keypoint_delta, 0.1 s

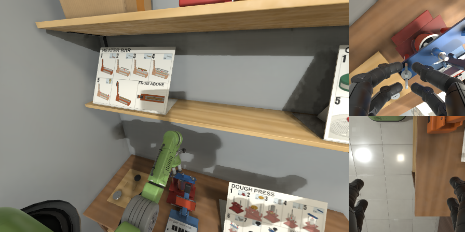R 610 639 -98, 0 100 0, 29 0 96, 126, tips 18 -74 147, 18 74 147, -18 74 147, -18 -74 147. L -9 634 445, 0 100 0, 56 0 -83, 13, tips 19 14 146, 18 -14 146, -18 -14 146, -18 15 146. Base. Camera 872, 0 49 87, 100 0 0

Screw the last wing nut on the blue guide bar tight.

R500500500500500500500500500i500500500m500500500 L499508500504500498497500503t500500500i500500500m500500500r500500500
